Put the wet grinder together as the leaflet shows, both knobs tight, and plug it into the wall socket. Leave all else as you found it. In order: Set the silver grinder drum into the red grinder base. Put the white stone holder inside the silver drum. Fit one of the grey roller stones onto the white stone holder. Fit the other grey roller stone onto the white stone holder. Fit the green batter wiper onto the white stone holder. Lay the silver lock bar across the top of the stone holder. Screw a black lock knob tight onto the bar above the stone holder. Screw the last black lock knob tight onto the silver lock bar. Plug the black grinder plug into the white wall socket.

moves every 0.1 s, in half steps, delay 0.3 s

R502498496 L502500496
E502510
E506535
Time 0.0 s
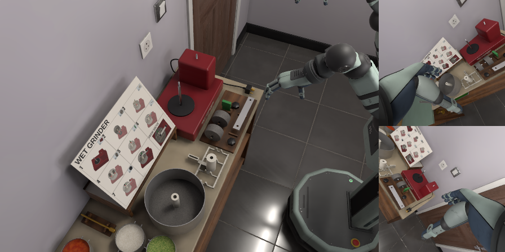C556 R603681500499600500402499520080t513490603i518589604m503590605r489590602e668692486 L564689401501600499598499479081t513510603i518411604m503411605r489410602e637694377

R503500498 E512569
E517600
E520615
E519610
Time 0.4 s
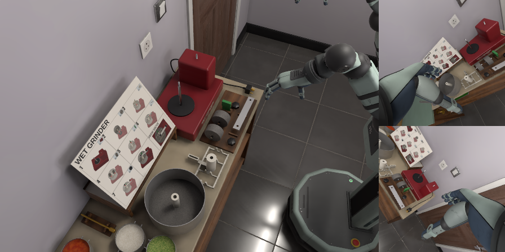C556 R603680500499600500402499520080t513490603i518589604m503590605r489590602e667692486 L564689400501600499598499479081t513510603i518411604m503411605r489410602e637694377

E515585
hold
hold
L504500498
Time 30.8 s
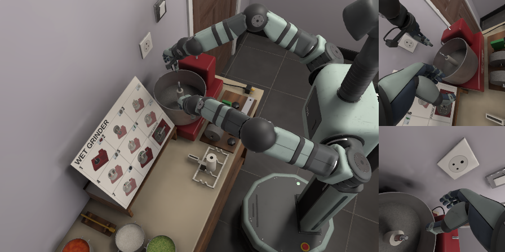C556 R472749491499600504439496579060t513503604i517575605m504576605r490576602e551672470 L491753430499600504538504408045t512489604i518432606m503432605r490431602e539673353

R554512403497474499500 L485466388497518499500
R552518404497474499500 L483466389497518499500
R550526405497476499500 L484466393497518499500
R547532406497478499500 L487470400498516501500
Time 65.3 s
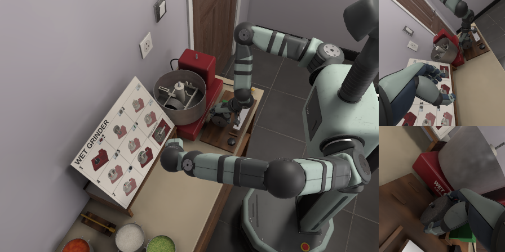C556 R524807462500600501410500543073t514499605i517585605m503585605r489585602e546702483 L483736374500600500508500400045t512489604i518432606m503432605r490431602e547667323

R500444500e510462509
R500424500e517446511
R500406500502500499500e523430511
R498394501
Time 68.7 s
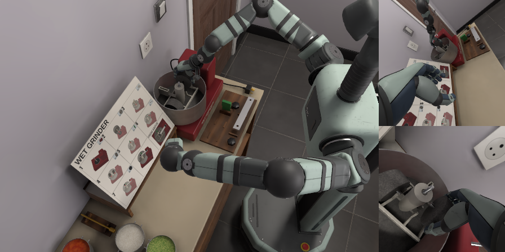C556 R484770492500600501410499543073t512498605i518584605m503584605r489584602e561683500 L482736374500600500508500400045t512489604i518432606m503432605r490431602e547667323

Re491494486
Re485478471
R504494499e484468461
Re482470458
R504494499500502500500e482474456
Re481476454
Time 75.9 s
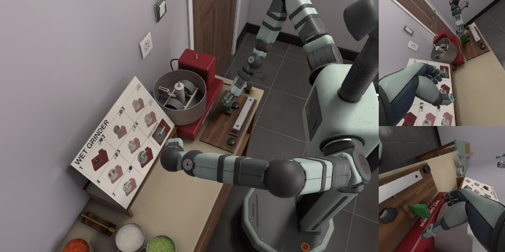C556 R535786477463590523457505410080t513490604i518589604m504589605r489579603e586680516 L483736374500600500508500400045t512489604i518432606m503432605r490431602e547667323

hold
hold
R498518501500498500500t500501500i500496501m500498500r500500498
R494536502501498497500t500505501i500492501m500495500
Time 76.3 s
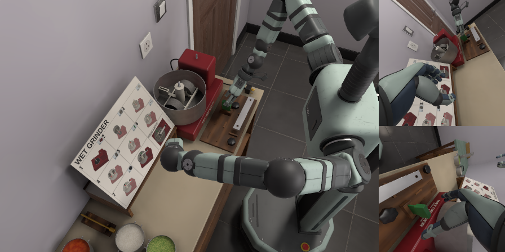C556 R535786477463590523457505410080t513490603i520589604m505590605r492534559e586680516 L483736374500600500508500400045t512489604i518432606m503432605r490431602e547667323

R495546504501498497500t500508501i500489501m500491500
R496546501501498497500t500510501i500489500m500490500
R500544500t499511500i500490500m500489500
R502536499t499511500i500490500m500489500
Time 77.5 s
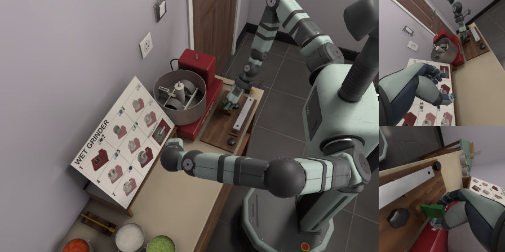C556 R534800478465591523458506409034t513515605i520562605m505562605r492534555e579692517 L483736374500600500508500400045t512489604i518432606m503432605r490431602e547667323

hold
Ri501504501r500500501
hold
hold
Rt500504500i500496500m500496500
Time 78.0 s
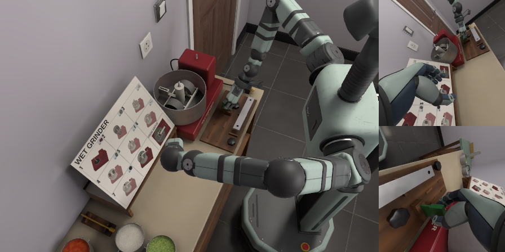C556 R534800478465591523458506409025t513521604i519559605m505559605r492533555e579692517 L483736374500600500508500400045t512489604i518432606m503432605r490431602e547667323

Rt500506500i500495500m500495500
Ri500494500m500495500
Rt500505500i500494500m500495500
Rt500504500i500494500m500495500
Rt500504500i500494500m500495500
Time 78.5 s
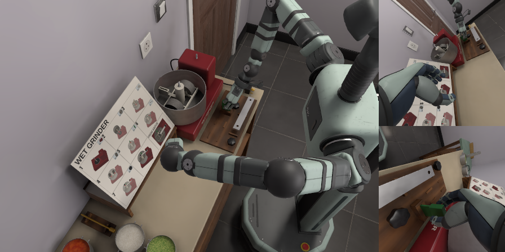C556 R534800478465591523458506409024t512521605i520558605m505557605r492534555e579692517 L483736374500600500508500400045t512489604i518432606m503432605r490431602e547667323

Rt500504500i500494500m500494500
Rt500500499i500499500m500494500
Rt500505499i499497499m500498499
Rt501513496i499494498m500496497r500500498
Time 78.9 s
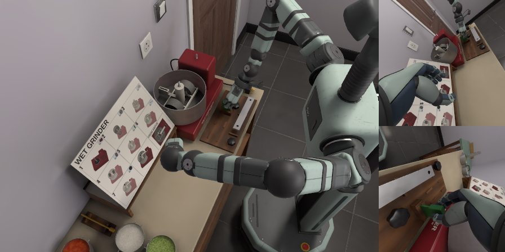C556 R534800478465591523458506409013t513526605i520551606m505552606r492534555e579692517 L483736374500600500508500400045t512489604i518432606m503432605r490431602e547667323

Rt502521493i498491497m500494496
Rt502521492i498490496m499492495r500500497
Ri498489496m499491496
Rr500500498
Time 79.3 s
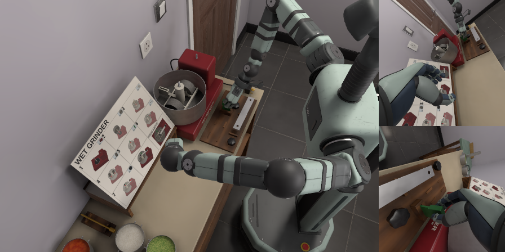C556 R534800478465591523458506409010t513526605i520549606m505549606r492534555e579692517 L483736374500600500508500400045t512489604i518432606m503432605r490431602e547667323

R502488499r500500498
R501468502r500500498
R501450502e520458497
R502442499r500500498e523452494
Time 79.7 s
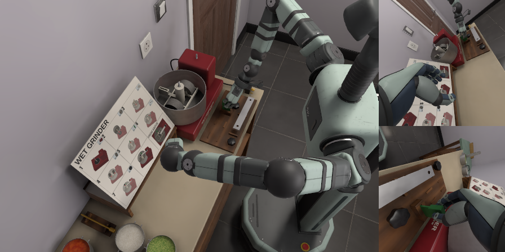C556 R534800478465591523458506409009t513528604i520549606m505549605r492534552e579692517 L483736374500600500508500400045t512489604i518432606m503432605r490431602e547667323

R500438500e524446491
R496432501
R491418503498502501500r500501498
R487404505
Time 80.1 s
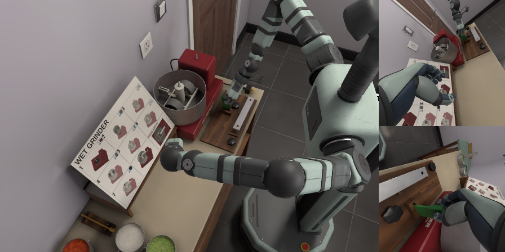C556 R533791478465591522458506409008t513528604i521549606m505549605r492534550e583684516 L483736374500600500508500400045t512489604i518432606m503432605r490431602e547667323

R486392507497502503500
R486388507497502503500e547418453
R476396511497502503500r500501499e522422439
R460416513497502503500e494440438
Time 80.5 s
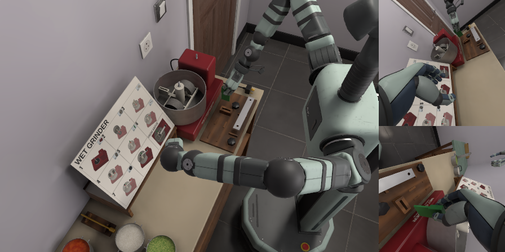C556 R531775479464591522458505410008t512528604i521549606m505550605r492535548e590670512 L482736374500600500508500400045t512489604i518432606m503432605r490431602e547667323

R434444518e471476462
R411474524e448510487
R397492532
R393500535
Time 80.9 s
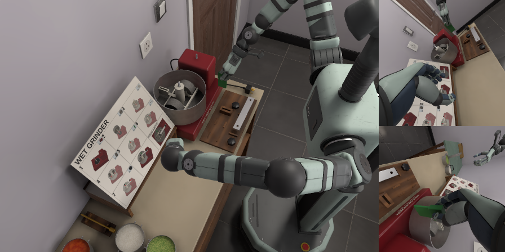C556 R526754481463591520456502410008t512528604i521549606m505550605r492536547e596654501 L483736374500600500508500400045t512489604i518432606m503432605r490431602e547667323

R393500533
R394500530
R401500526
R415504518
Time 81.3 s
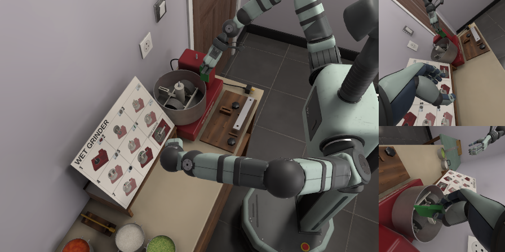C556 R505750487463591520456501410008t512528604i521549606m505550605r492536547e584658499 L482736374500600500508500400045t512489604i518432606m503432605r490431602e547667323

R429508509
R441512501
R449518493i497488495m500490495
R453522488
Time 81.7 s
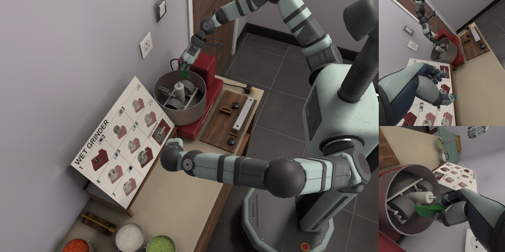C556 R484751492463591520456501410008t512528604i521549606m505550605r492536547e569668498 L482736374500600500508500400045t512489604i518432606m503432605r490431602e547667323

R452524486
R451524484
R456522484
R463520486
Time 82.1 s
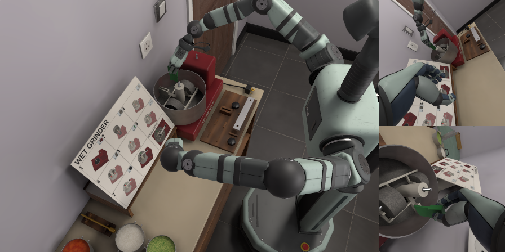C556 R472755492463591520456501410008t512528604i520549606m506549605r492536547e560678495 L483736374500600500508500400045t512489604i518432606m503432605r490431602e547667323

R477514489
R492506495
R501498497
hold
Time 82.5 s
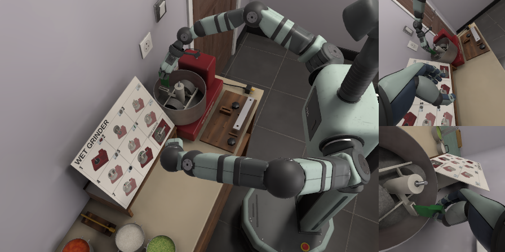C556 R462760489463591520456502410008t512528604i520549605m506549605r492536547e553688491 L482736374500600500508500400045t512489604i518432606m503432605r490431602e547667323

hold
hold
hold
R501500497499502498500
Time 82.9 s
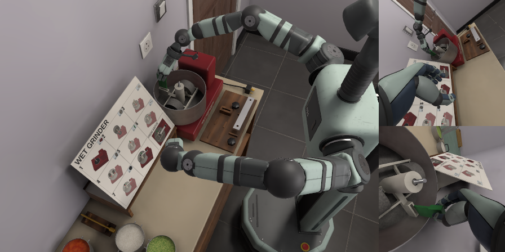C556 R461761488462590520456501410008t512528604i520549605m506549605r492536547e552689490 L483736374500600500508500400045t512489604i518432606m503432605r490431602e548667323

R499500498499504496500
R499504498
R502506499
R504510499
R504508500
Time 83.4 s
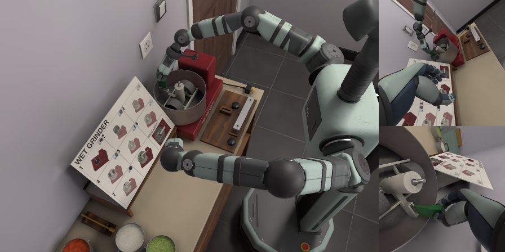C556 R460761488464591520455501411008t512528604i520549605m506549605r492536547e551690490 L483736374500600500508500400045t512489604i518432606m503432605r490431602e547667323

R504510499
R504508499
R504510499
R504510499
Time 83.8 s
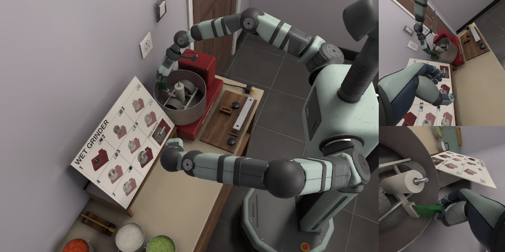C556 R460764488464591520454502411008t512528604i520549605m506549605r492536547e551692490 L483736374500600500508500400045t512489604i518432605m503432605r490431602e548667323

R504510499
R504508499
R504508499
R504508499
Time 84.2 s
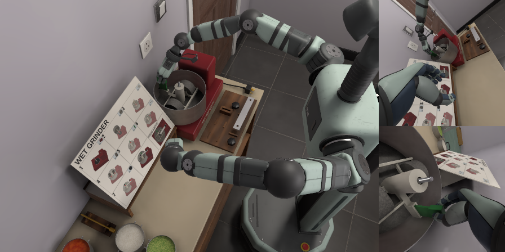C556 R460766488464591520454502411008t512528604i520549605m506549605r492536547e550693490 L483736374500600500508500400045t512489604i518432606m503432605r490431602e548667323

R504508499
R501510497
R501510497
R504510499
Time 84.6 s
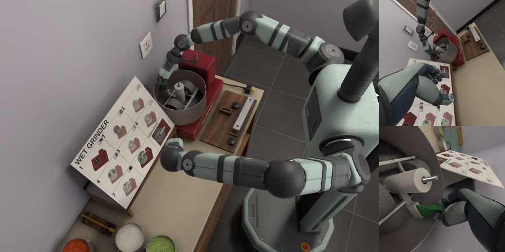C556 R460768488464591520454502411008t512528604i520549605m506549605r492536547e550695490 L483736374500600500508500400045t512489604i518432606m503432605r490431602e548667323

R504508499
R504508499
R504508499
R504510499
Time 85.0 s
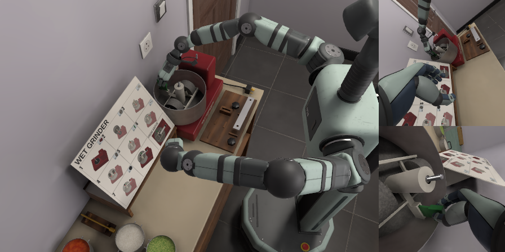C556 R460771488464591520454502411008t512528604i520549605m506549605r492536547e550697490 L483736374500600500508500400045t512489604i518432606m503432605r490431602e548667323

R504510499
R503510497t503520493i498489496
R502510499
R502510499
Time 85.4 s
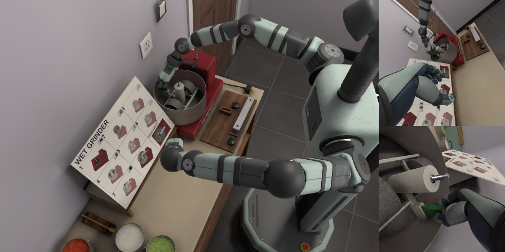C556 R460773488464591520454502411008t512528604i520549605m506549605r492536547e549699490 L483736374500600500508500400045t512489604i518432606m503432605r490431602e548667323

R504508499
R503510497
R502510499
R502510499
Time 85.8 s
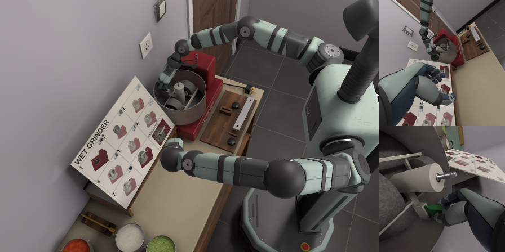C556 R460775488464591520454502411008t513528604i520549606m506549605r492536547e549701489 L483736374500600500508500400045t512489604i518432606m503432605r490431602e547667323

hold
hold
hold
Rt501510497i499495498m499495498
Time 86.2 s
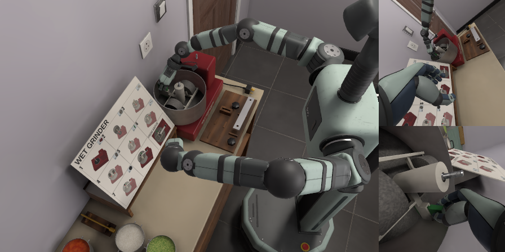C556 R460778488464591520454502411008t513528604i520549606m506549605r492536547e549703489 L483736374500600500508500400045t512489604i518432606m503432605r490431602e547667323

Rt500499500i500499500m500499500
R500498500i500501500m500501500
hold
Rt500500499i500501500m500501500
Ri500502500m500502500
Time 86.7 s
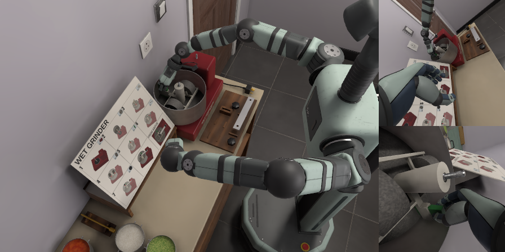C556 R460778488464591520454502411010t513527605i520549606m506550605r492536547e549703489 L483736374500600500508500400045t512489604i518432606m503432605r490431602e547667323

Rt500496500i500505500m500505500
R506492498t500492500i500509500m500508500r500499504
R506476498t500490501i500511500m500510500r500499505
R504456499t500489500i500511500m500511500r500500506
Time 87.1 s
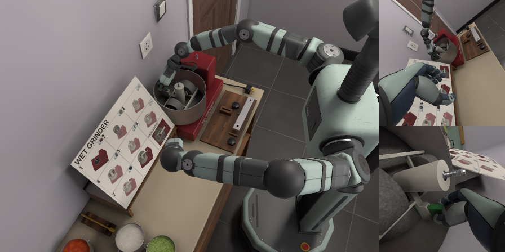C556 R459778488464591520454502411013t513525604i520551606m506551606r492536547e548703489 L482736374500600500508500400045t512489604i518432606m503432605r490431602e547667323

R504430499t500491500i500510500m500511500r500499505
R508414499499502498500r500499504
R521412499497510497500
R538422499494518496500
